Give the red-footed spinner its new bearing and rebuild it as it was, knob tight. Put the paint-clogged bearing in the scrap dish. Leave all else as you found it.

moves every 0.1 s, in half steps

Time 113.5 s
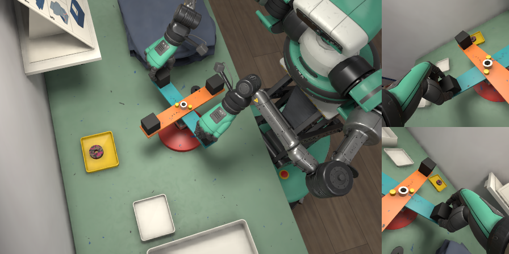C565 R493791435500600500419500441021t514522624i514570625m506545563r490542556l478542551e530755533 L530790386500600500581500558021t515478624i515430625m507455563r490457556l478458551e609767342

hold
hold
hold
R500506500 L502506500500498500500
R500514500e502498500 L501514502
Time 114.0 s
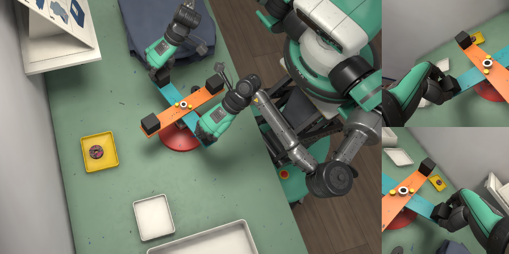C565 R493791435500600500419500441021t514522624i514570625m506545563r490542556l478542551e530756533 L530791386500600500581500559021t515478624i515430625m507455563r490457556l478458551e609767342

R500518500 L501518502
R502514500 L502516500
R504516501 L502516500
R502514500 L502514500
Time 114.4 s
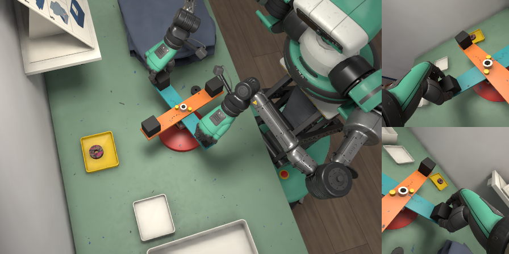C565 R493796436500600500419500441021t514522624i514570625m506545563r490542556l478542551e530756533 L531795387500600500581500559021t515478624i515430625m507455563r490457556l478458551e609769342

R500508500 L502508500
hold
hold
hold
R502506500 L500506500
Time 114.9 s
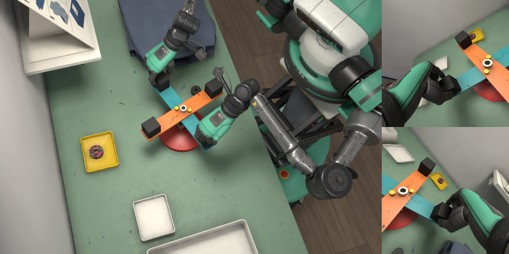C565 R493797435500600500419500441021t514522624i514570625m506545563r490542556l478542551e530757534 L531797387500600500581500559021t515478624i515430625m507455563r490457556l478458551e609770342

R502516500 L500516500
R502522500 L502522500
R502520500 L502520500
R502516500 L502518500e502502499
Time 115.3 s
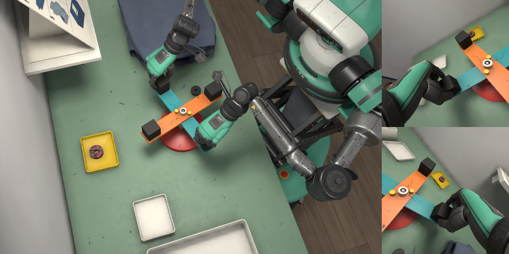C565 R493802436500600500419500441021t514522624i514570625m506545563r490542556l478542551e530758534 L530802387500600500581500559021t515478624i515430625m507455563r490457556l478458551e610772342

R502516500t504527492i505474492r500501500 L501518502t503472491i504527491
R502512500t501510498i501491498 L501510502t501490498i501509498
Rt499499500i499500500r500499500 L502504500t500501500i500499500
R502500499500498500500t499499500i498501500r500499500 L500500500t500501500
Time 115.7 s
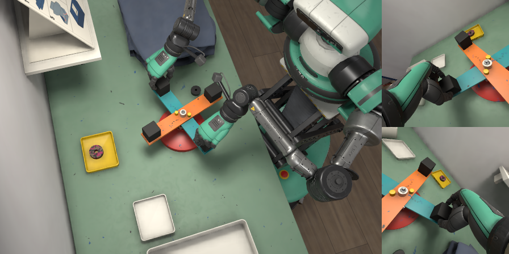C565 R493804436500600500419500441023t514520624i514572625m506545563r490542556l478542551e530759534 L531804387500600500581500559023t515479625i514427625m507455563r490457556l478458551e610773341

Rt500498500i500501500 Lt500502500i500499500
Rt500498500i500502500 Lt500502500i500498500
Rt501494500i501505500m500500502r500500501l500499501 Lt501505500i501495500m500501502r500501501l500501501
Rt501491500i500511500m500499506r500498503 Lt501509500i501490500m500501505r500501502l500500503
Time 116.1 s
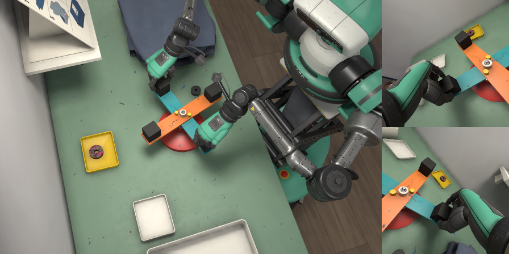C565 R493805435500600500420500441030t514516624i515576626m506544564r490541557l478541551e530759534 L530804387500600500581500559029t515483625i515424626m507455564r490458557l478459552e610773341

Rt501491500m500500506r500499506l501498505 Lt500510500i500490500m500500506r500502506l500501504
Rm500500506l501499504 Lt500506500m500500506r500501504
Ri501502500m500500505r500500503 Li500498500m500500506r500503504l501502504
Rm500499504r500500502l501499503 Lm500501505r500502503
